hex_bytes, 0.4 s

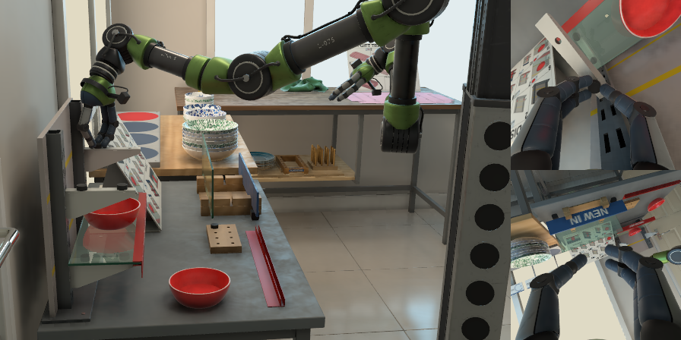R 255 327 1988, -74 53 -41, 29 -31 -91, 25, tips 0 -22 145, 12 21 146, -12 20 146. L -364 365 1497, -7 100 -1, -53 -4 -85, 11, tips 0 14 145, 12 -13 147, -12 -13 146. Base. Camera 591, 1 28 96, 100 -2 0

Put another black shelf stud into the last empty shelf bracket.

800800800800800800CCB800800800800800800800800800800800800800800800E938008438128007BD8108007C8811800800800
